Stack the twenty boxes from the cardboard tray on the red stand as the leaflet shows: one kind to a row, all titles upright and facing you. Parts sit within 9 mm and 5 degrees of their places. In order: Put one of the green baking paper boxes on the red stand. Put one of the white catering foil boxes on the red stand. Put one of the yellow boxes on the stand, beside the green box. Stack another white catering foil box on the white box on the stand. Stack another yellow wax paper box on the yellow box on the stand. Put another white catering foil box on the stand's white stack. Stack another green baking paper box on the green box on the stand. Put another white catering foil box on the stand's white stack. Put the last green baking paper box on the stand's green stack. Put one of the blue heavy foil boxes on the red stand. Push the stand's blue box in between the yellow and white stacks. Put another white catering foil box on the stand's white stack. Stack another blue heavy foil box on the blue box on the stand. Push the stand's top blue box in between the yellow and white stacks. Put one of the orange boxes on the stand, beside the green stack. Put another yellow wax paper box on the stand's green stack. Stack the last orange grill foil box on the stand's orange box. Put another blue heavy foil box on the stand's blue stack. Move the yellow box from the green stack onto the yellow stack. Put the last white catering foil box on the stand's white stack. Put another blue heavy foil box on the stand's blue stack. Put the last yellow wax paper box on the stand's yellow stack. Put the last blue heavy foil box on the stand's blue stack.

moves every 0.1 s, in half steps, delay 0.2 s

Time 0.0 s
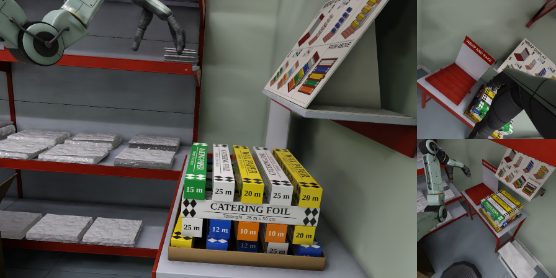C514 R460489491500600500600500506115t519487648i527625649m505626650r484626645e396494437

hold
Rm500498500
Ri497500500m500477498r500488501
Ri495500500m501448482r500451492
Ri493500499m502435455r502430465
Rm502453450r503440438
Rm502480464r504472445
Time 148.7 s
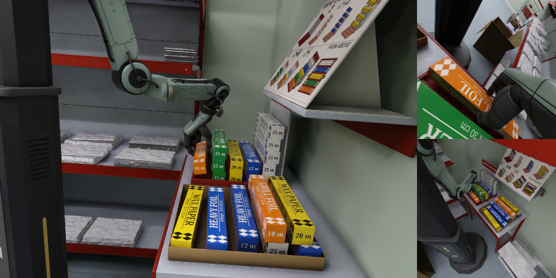C514 R499585538529594519404529502024t519527648i519586650m508553576r486551568e442513482

R493516497503500483500
R496524498503500493500
R500526500500500497500
R503522500
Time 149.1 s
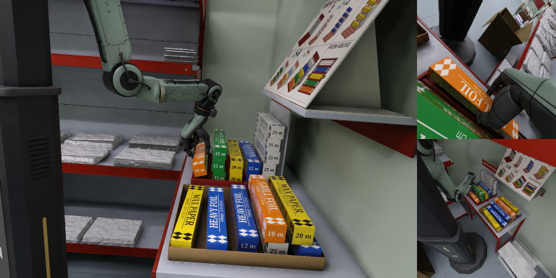C514 R498587538539590521408539502024t519527648i519587650m508553576r486551568e437514479

hold
hold
R497498500
hold
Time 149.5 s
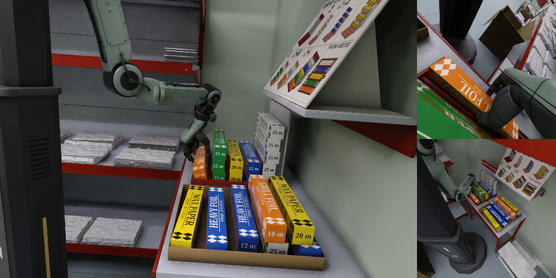C514 R499591538540590521408540502024t519527648i519587650m508553576r486551568e437514479

Rt500512498i502488498m500501500r500501499
R500502500t500504499i501496499m500501500r500501500
R500502500t500499500i500501500m500499500r500499500
Rm500499500r500499501
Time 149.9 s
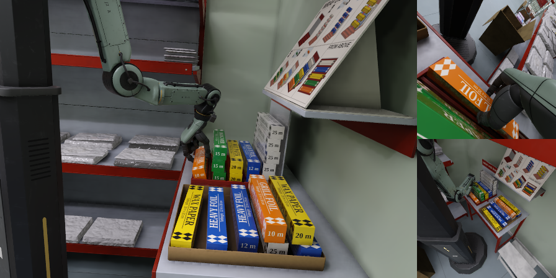C514 R499591538540589521408540502025t519526648i520587650m508554576r486552568e436514479

Ri500501500
R503502500t500499500i500501500
R504500499t500498500i500503500
R503490500t500495500i500504500m500500504r500499503
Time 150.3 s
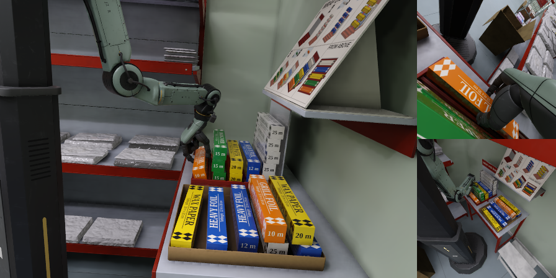C514 R499591538540589521408540502027t519524649i519589650m508553576r486551568e437514479

R502478499t500495500m500500507r500499506
R500472500m500498509r500498508
R497472500500502500500t500499500m500500507r500499507
R491476494500514503500m500500506r500499505
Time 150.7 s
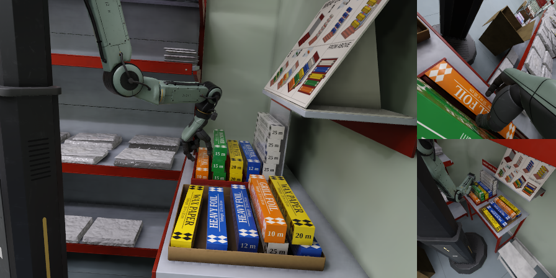C514 R499587538540589521408540502034t519519649i519592650m508552583r486549574e437514479

R485480486501528504500
R481474474505542504500m500500503
R480468462508550504500r500500501
R485464452510554503500
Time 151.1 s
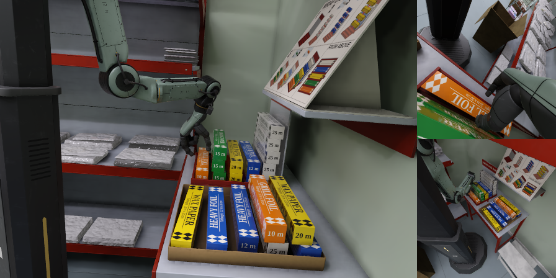C514 R496582535541590514410538521034t519519648i519593650m508552589r486548579e432516475

R491464450511554502500
R497466448512552503500
R505468445514552502500
R510468441514554502500
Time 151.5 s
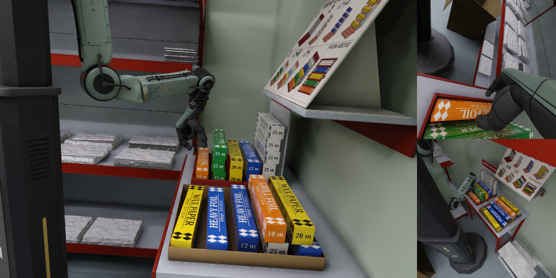C514 R494574523542591505425532558034t519519649i519593650m508552589r486548580e421517466

R514470441514554502500
R520472439513552501500
R525474438513552501500
R529476437513552501500
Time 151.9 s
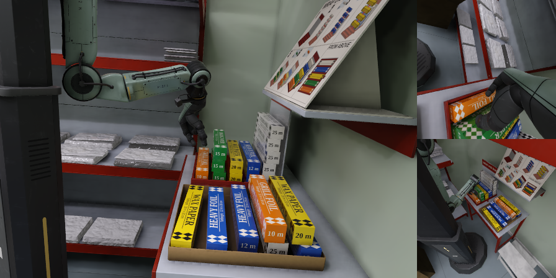C514 R497567510541591498454522586034t519519649i519593650m508552589r486548580e411517462

R535478436514552500500
R540480435514552500500
R544482434513552501500
R548486433511552502500
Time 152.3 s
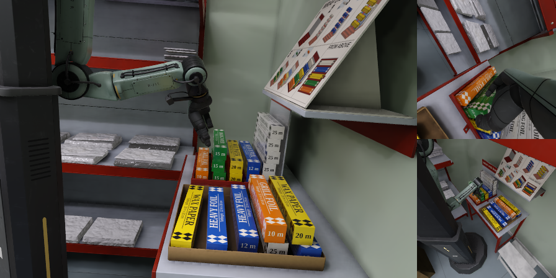C514 R504562496538592494491510599034t519519649i519593650m508552589r486548580e406517463

R554488434511554502500
R558490434511554502500
R560494433511552502500
R564498432510552500500
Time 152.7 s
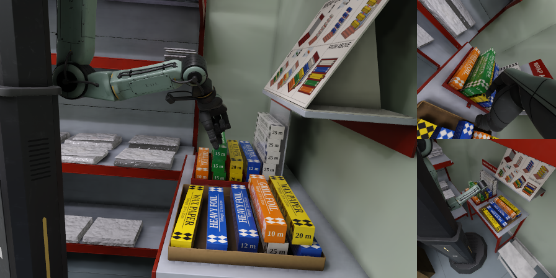C514 R516559481532594489531501595034t519519649i519593650m508552589r486548580e408517465

R569500431510554500500
R572504432508554501500
R576508431507554500500
R579512431507554500500
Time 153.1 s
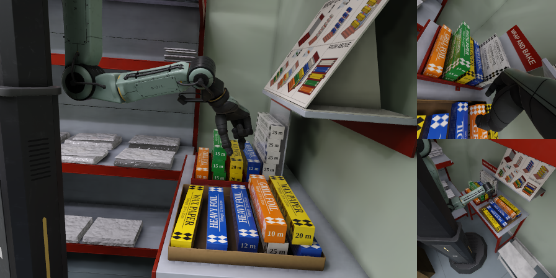C514 R528559468525596487562494578034t519519649i519593650m508552589r486548580e414517465

R577516433506554501500
R578520430503554500500
R578526430503554500500
R573534433502554499500
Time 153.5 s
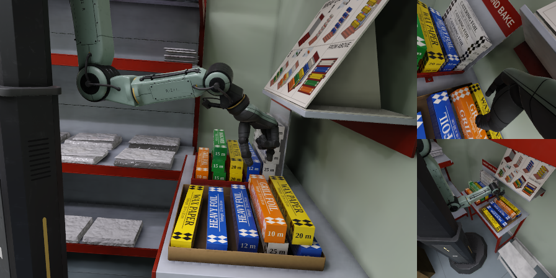C514 R547563450516597483591492541034t519519649i519593650m508552589r486548580e428517462

R563540437499552496500
R544538451499542496500
R523530467498528494500
R508516484497514495500
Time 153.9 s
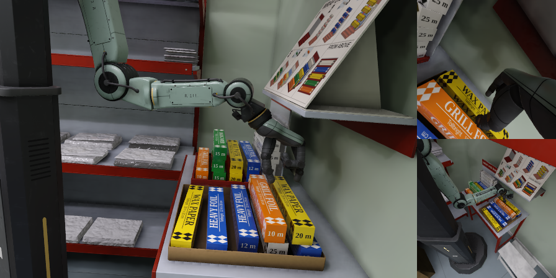C514 R559570438510598481599491508034t519519649i519593650m508552589r486548580e438515460

hold
R501500502
hold
R500504500t500501500i500499500
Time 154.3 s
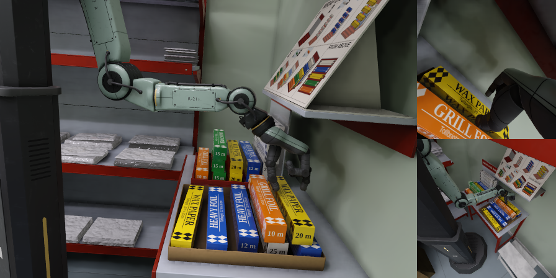C514 R561573435510597479599489498034t519519649i519593650m508552589r486548580e441514459

R500516500
R503528500500500503500
R506526501
R510518500
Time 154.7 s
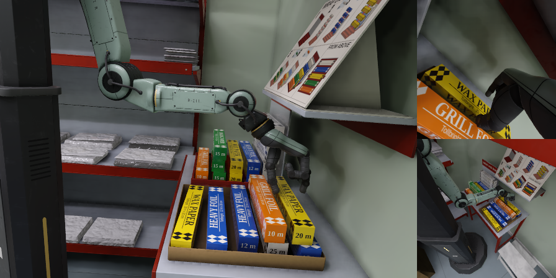C514 R561577434510597479599490499032t519520648i519592650m508552589r486548580e442514459

R510516500
R512512499t501499500
R513510501
R513510501
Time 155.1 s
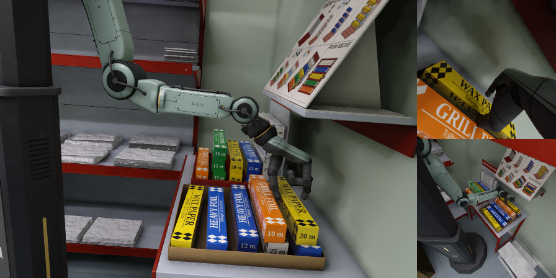C514 R563580434509597479600491499033t519520648i519592650m508552589r486548580e445513459

R512512499
R512510499t500502500
R507506500
Rt500503500
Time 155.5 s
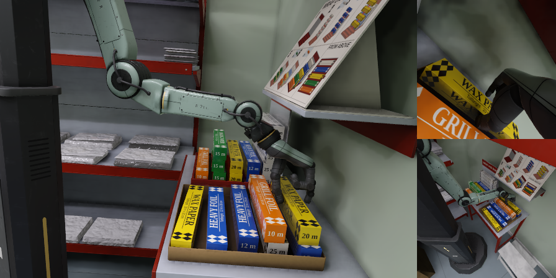C514 R566583434509597479600491499035t519518648i519592650m508552589r486548580e448512458

hold
hold
R496500501t501500500i500497500
R490500500t500499500i500495500
hold
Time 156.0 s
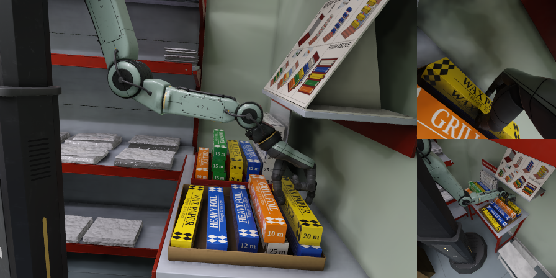C514 R566583434509597479600490499033t519519649i519592650m508552589r486548580e448512458

Ri500495500
Ri500495500
Rt500501500i500499500
Rt500505500i500496499m500500499r500500499
Rt500511499i501491498m500500497r500500497
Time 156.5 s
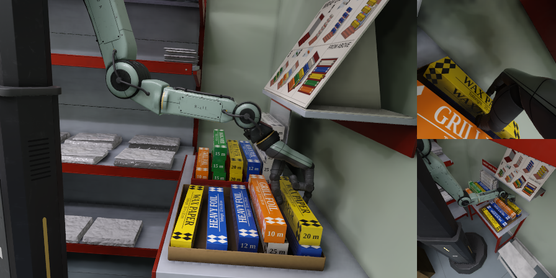C514 R565583434509597479600490499031t519518649i520586650m508552589r486548580e446513458

R498500501t501516498i502485497m500499496r500500496
R498496501t501515498i502486497m500500496
R500478503t501516497i502484496m500500496r500500497
R497456507t501517497i502484497m500500496r500500497
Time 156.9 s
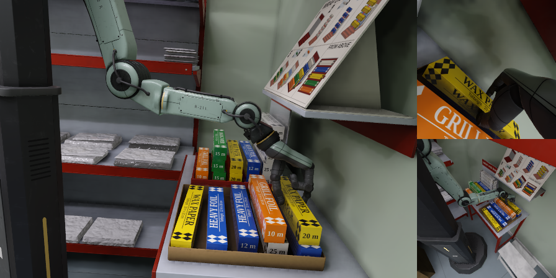C514 R565583434509597479600490499025t520523648i520583649m508552586r486548576e446513459

R486438525m500500496r500500497
R468428545499500498500m500500496r500501497
R452430564m500500496r500501497
R437438577502500499500
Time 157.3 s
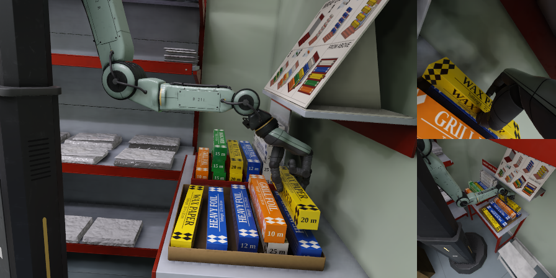C514 R562570440510597478599489499025t520524649i520583650m509552580r486549572e440515461

R430448584502500499500m500501497r500501497
R430456587
R432462590500500500500
R433466595502500499500m500501499r500502499
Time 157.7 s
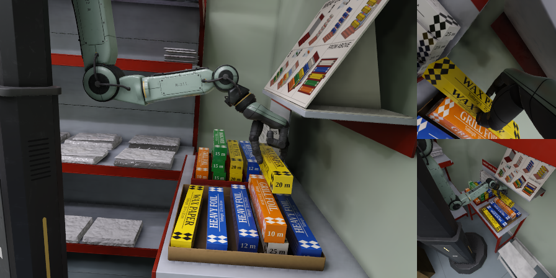C514 R547558458512597479599488499025t520523649i520583650m509553577r486550569e425517464

R435472598
R440476602
R450482609
R461486614
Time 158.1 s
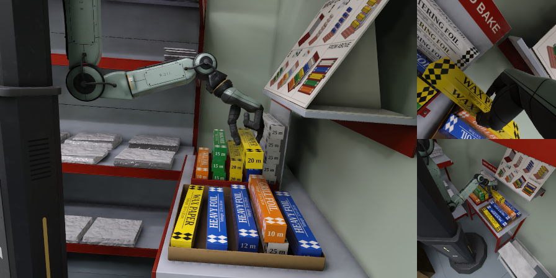C514 R533552479513597479599486498025t520523649i520583650m508554576r486552568e414517463

R476492618502500503500
R490498620502500506500
R494504622
R491508622501500504500
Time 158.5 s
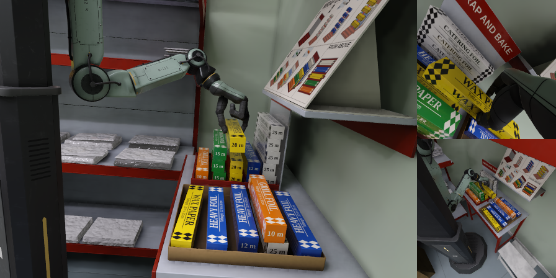C514 R527550504512597479599488498025t520523649i520583650m508554576r486552568e420517466

R479506618
R467504612
R463504593
R467502568
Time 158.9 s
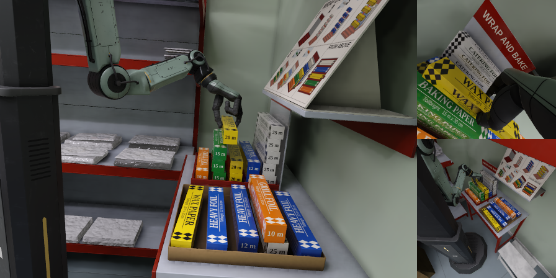C514 R522552530510597478599489498025t520523649i520583650m508554576r486552568e429516477

R480500534
R494498509
R502498499501500502500
hold
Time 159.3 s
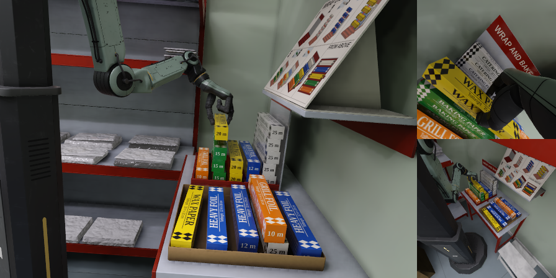C514 R517552539510597479599489498025t520523649i520583650m508554576r486552568e430515481

R500500500
R500514497501500504500
R504528495502498506500
R504528495
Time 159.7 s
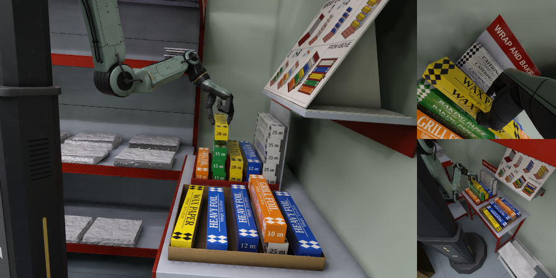C514 R518553539509597479599490498025t520523649i520583650m508554576r486552568e430515481

R500522497501500502500
R500512500
hold
R498500501
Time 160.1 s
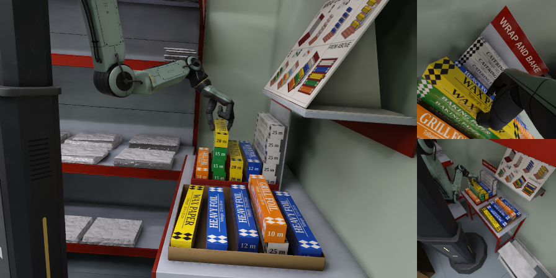C514 R518559538506598480600493498025t520523649i520583650m509554576r486552568e430515480

hold
Rt501513498i502488497
R500502500t500504499i500496499
Rt500499500i500501500
hold
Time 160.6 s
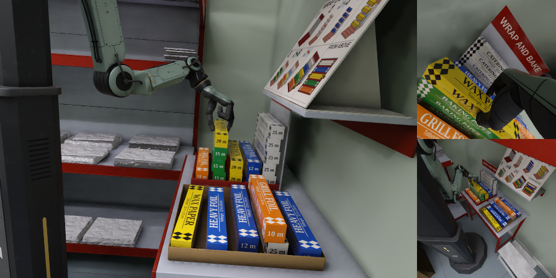C514 R518559538507598480600493498026t520523649i520583650m508554576r486552568e430515480

Ri500501500
Rt500499500i500501500
R500498500t500497500i500503500
R500484500t500494500i500508500m500499504r500499503
R500468500t500495500m500499507r500499506
R501462494t500499500m499501508r500499506
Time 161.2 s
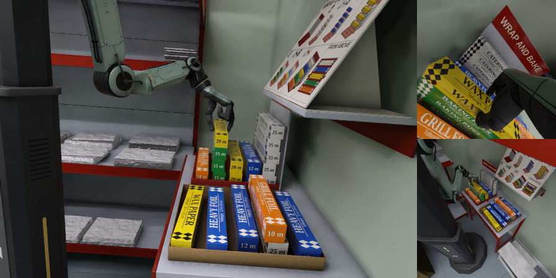C514 R518559538507598480600493498030t519520649i520586650m508554576r486552568e430515480

R504466485t500502500m499500507r500499506
R510472456t500503500m500500506r500498505
R519478423m500499505r500498505
R524482399
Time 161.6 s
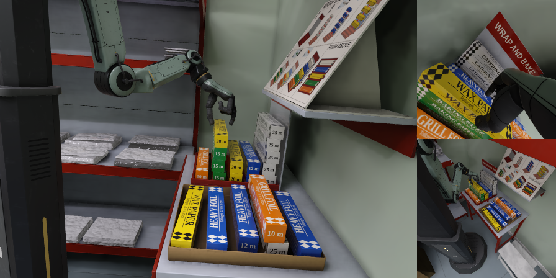C514 R519551536507598480600493498036t519518649i520593650m508553585r486550575e430515478

R526486388499500498500
R528496384m500500501
R529508386
R531520389
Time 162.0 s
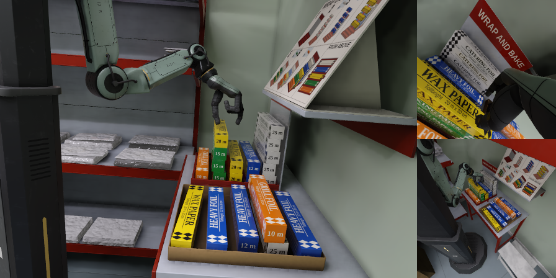C514 R524547513507598480600493499034t519519649i520593650m508552589r486549579e424517469

R530530390498500497500
R530540390
R528546391498502497500
R528546394
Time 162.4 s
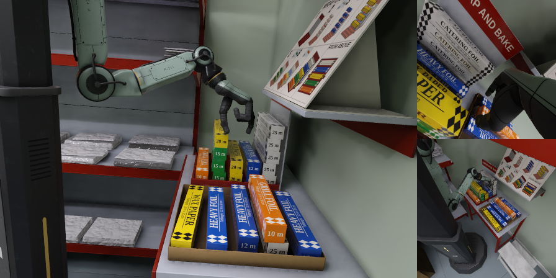C514 R530551492507598480600492499034t519519649i520593650m508552590r486549579e419517465

R526546395
R525546394
R525546391498500497500
R525544391
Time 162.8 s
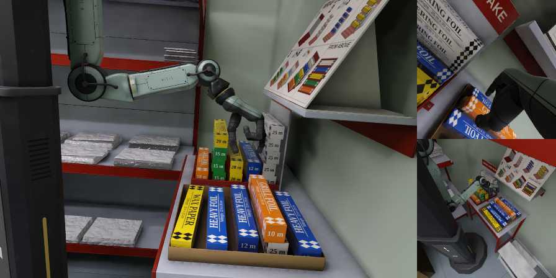C514 R537562465508598480600492498034t519519649i520593650m508552590r486549579e418517464

R525540394
R522532410
R517524434
R510514466
